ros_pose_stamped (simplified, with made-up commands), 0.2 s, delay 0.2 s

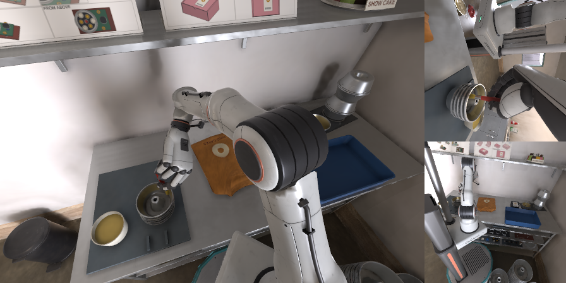R 194 476 1082, -56 43 -71, -60 -80 -1, 6, tips 21 52 176, 33 81 177, 8 79 179, -14 61 79, -31 59 72. Base. Head 26 50. Camera 10 192 1645, 58 28 -77, 44 -90 0
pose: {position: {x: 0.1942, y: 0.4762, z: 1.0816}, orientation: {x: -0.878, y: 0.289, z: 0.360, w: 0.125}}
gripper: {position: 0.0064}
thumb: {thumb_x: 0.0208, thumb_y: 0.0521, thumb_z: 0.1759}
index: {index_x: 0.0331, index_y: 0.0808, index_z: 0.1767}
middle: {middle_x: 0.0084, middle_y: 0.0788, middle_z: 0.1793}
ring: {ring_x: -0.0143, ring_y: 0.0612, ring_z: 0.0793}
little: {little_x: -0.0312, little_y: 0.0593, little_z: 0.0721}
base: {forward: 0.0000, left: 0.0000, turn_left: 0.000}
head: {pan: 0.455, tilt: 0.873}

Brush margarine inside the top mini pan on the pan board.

pose: {position: {x: 0.1763, y: 0.5424, z: 1.0581}, orientation: {x: -0.879, y: 0.290, z: 0.356, w: 0.127}}
gripper: {position: 0.0000}
thumb: {thumb_x: 0.0236, thumb_y: 0.0760, thumb_z: 0.1669}
index: {index_x: 0.0307, index_y: 0.0679, index_z: 0.1718}
middle: {middle_x: 0.0082, middle_y: 0.0673, middle_z: 0.1731}
ring: {ring_x: -0.0145, ring_y: 0.0616, ring_z: 0.0789}
little: {little_x: -0.0306, little_y: 0.0592, little_z: 0.0721}
base: {forward: 0.0000, left: -0.0001, turn_left: 0.000}
